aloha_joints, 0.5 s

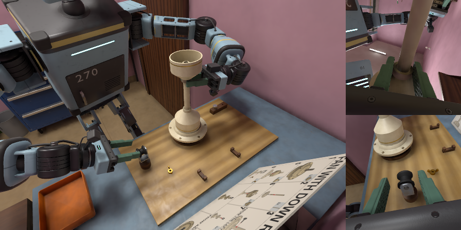R joints 97 57 -90 110 -54 29 -59, 487 -107 130, 16 87 -47, 98 -18 0, 50. L joints 108 46 -97 78 7 81 75, 499 144 270, -37 -92 12, 93 -37 0, 32. Torso joints 421. Base. Camera 854 -230 575, -58 48 -66, 69 72 -7
[1.877, 0.805, -1.698, 1.363, 0.120, 1.421, 1.308, 0.29, 1.696, 0.998, -1.569, 1.924, -0.946, 0.513, -1.028, 0.45, 0.421, 0.000, 0.000, 0.000]

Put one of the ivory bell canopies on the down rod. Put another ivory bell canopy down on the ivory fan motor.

[1.722, 0.726, -1.722, 1.213, 0.077, 1.489, 1.159, 0.00, 1.697, 0.999, -1.569, 1.926, -0.946, 0.513, -1.027, 0.45, 0.421, 0.000, 0.000, 0.000]
